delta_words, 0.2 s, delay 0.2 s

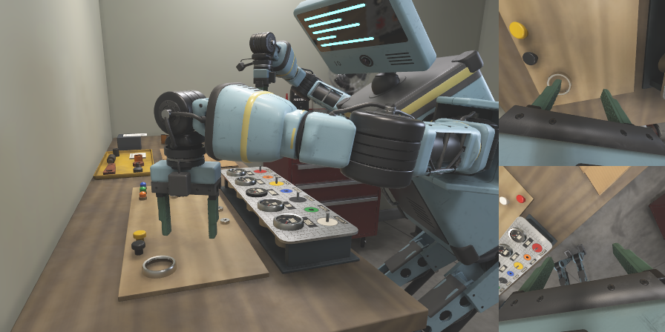R 46 76 1238, 0 100 0, 18 0 98, 110. L -108 254 568, 0 100 2, 99 0 -15, 75. Base. Camera 1152, 0 24 97, 100 0 0

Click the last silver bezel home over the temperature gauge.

R right 0 L left 54 down 17 near 16 ccw 2
